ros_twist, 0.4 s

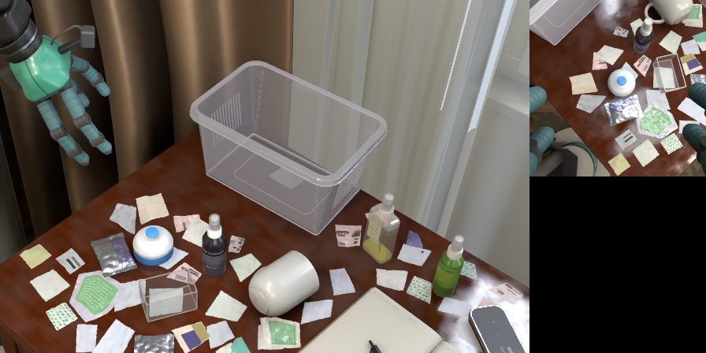R 282 362 287, -4 48 -88, 100 7 -1, 109, tips 18 -63 147, 18 62 147, -18 62 147, -18 -62 147. Camera 1154 497 1014, -71 10 -69, 9 99 5

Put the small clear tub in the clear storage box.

twist: {linear: {x: 0.095, y: 0.095, z: -0.115}, angular: {x: -0.18, y: 0.04, z: 0.23}}
gripper: {position: 0.090}
thumb: {thumb_x: 0.000, thumb_y: 0.022, thumb_z: -0.001}
index: {index_x: 0.000, index_y: -0.024, index_z: 0.000}
middle: {middle_x: 0.000, middle_y: -0.024, middle_z: 0.000}
ring: {ring_x: 0.000, ring_y: 0.024, ring_z: 0.000}
